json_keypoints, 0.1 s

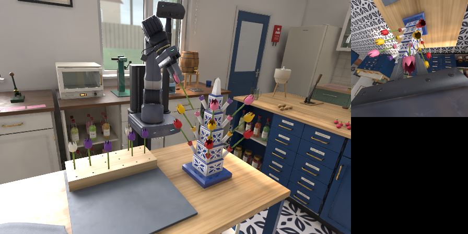R 517 -93 416, 37 37 -85, -92 5 -38, 29. Base. Camera 1230 -529 553, -81 49 -34, 50 86 5
{"arm": {"points": [472.4, -138.1, 517.5, 539.7, -94.4, 425.0, 494.4, -91.9, 406.3]}, "base": [0.0, 0.0, 0.000]}

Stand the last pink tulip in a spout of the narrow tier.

{"arm": {"points": [474.0, -133.3, 513.3, 540.3, -87.7, 421.1, 496.0, -85.1, 403.0]}, "base": [0.1, -0.1, 0.000]}
